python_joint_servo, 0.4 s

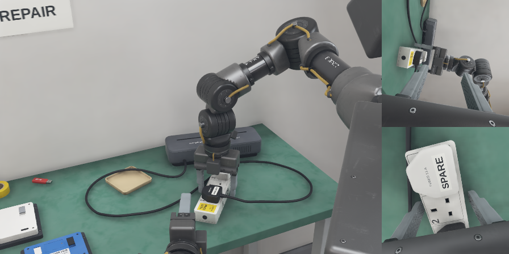R joints 107 58 -127 110 -66 1 44, 451 -434 20, 0 0 -100, -100 -8 0, 76. L joints 52 13 -93 109 16 -21 -42, 435 -192 130, 33 -94 0, 0 0 100, 58. Torso joints 631. Camera 119 514 735, 35 -82 -46, -93 -38 -3
right.servo_j([1.861, 1.019, -2.218, 1.912, -1.147, 0.012, 0.768])
right.gripper.move(0.076)
left.servo_j([0.910, 0.221, -1.625, 1.904, 0.277, -0.369, -0.728])
left.gripper.move(0.058)
torso.move(0.631)

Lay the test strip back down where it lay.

right.servo_j([1.974, 1.039, -2.176, 1.957, -1.263, 0.090, 0.793])
left.servo_j([0.910, 0.222, -1.625, 1.905, 0.277, -0.369, -0.729])
